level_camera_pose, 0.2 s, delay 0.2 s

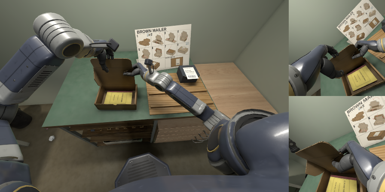R -104 413 463, -94 34 9, 9 0 100, 4, tips 15 29 123, 21 47 125, 5 50 125, -13 53 120, -27 55 109. L -158 300 392, 1 98 19, -7 19 -98, 57, tips 15 -11 124, 24 -83 126, 6 -83 125, -10 -40 66, -21 -39 60. Base. Head -14 54. Camera 1417, 0 81 58, 100 0 0
R474603366406534509509500600004t500500500i500500500m500500500r500500500l500500500 L460575348501598519493519402057t500500500i500500500m500500500r500500500l500500500 B500500500 E500500

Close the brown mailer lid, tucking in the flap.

R474604366406534509510500600000t503527489i498482491m499490494r500499499l501500500 L464570370500597524498524403057l500500499 E501500
